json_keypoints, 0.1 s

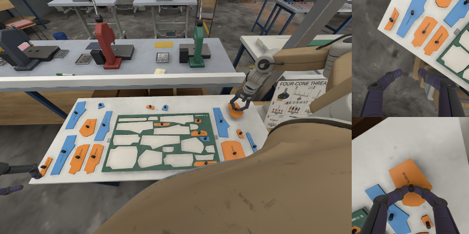R 297 -565 41, 0 0 -100, -81 -58 0, 8, tips 0 -11 146, 0 14 146. L 330 362 184, 0 0 -100, 19 -98 0, 33, tips 0 25 146, 0 -25 147. Base. Head -28 56. Camera 80 -35 604, 49 -26 -83, -47 -88 0
{"right": {"points": [297.1, -564.1, 160.9, 308.6, -556.7, 40.9, 286.2, -572.7, 40.9], "thumb": [0.0, -10.5, 145.9], "index": [0.0, 13.6, 146.2]}, "left": {"points": [330.2, 362.1, 304.1, 335.4, 336.2, 184.0, 325.4, 388.5, 184.1], "thumb": [0.0, 25.0, 145.6], "index": [0.0, -24.9, 146.7]}, "base": [0.0, 0.0, 0.000], "head": [-0.487, 0.978]}

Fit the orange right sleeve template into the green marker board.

{"right": {"points": [293.7, -543.6, 189.1, 301.5, -537.6, 69.1, 286.3, -550.6, 69.1], "thumb": [0.0, -4.5, 143.9], "index": [0.0, 4.6, 143.2]}, "left": {"points": [330.1, 362.4, 304.0, 335.4, 336.4, 184.0, 325.3, 388.8, 184.0], "thumb": [0.0, 25.2, 145.7], "index": [0.0, -25.3, 146.8]}, "base": [0.1, 0.0, 0.000]}
